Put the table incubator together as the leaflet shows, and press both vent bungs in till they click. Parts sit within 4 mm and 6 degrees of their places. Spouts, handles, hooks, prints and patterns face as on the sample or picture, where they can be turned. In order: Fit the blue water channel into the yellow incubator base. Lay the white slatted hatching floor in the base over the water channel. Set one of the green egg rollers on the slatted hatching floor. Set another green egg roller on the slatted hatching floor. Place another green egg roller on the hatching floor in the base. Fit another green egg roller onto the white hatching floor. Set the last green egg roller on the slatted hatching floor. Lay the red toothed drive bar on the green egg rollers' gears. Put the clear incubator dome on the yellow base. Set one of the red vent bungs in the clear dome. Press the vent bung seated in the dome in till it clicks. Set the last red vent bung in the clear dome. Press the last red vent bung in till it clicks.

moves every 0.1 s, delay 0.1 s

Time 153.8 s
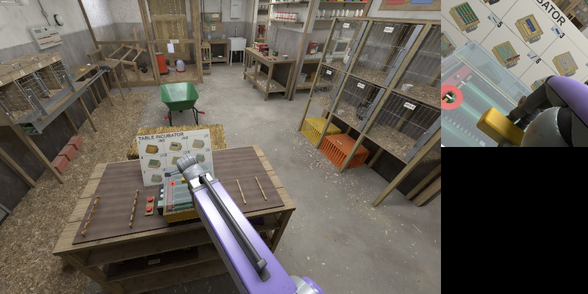C539 R459666395503600501480500598017t516531622i524563623m506563622r492529564l483531557e480617347

hold
R501500499t501515495i498491498m499493497
R501499499t500505498i499497499m500498499r500500499
R501498499t500499500i501500500m500501500r500500499
Ri501501500r499500500
Ri500501500m500501500r499500500
Rt501500500i500501500m500501500r500500499
R501498500t500497500i500504500m500503500r500500499
R502492500t500494500i500508500m500506500r500500503l500500504
R501483500i499506500r500499505l500500505
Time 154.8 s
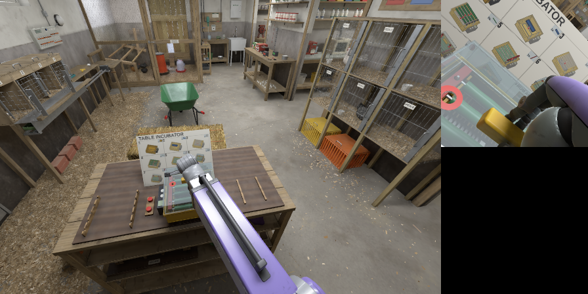C539 R459665395503600501480500598023t516528622i524566623m506566623r492529564l483531557e480616347

R499471499500499500500t500497500r499502509l500501509
R494462499500498500500r499502507l500500505
R485465498500496501500r499501504l500500503
R474474498500494501500r500501503l500501502
R462489497500492501500r500501503l500501502
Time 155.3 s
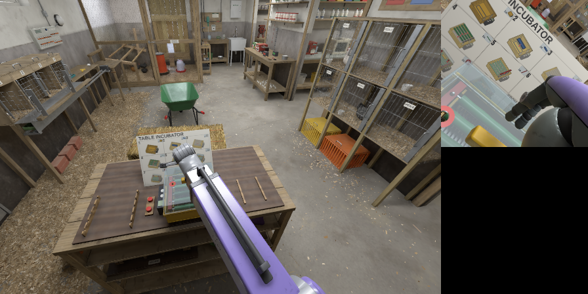C539 R455651395503600501477500597033t515523622i524571623m506571623r491530574l482531565e477605347

R453502495499490501500l500501502
R451513495499490501500r500501502l500501505
R452519495500490501500
R454524496500490502500l500500502
R455528496500490502500l500500501
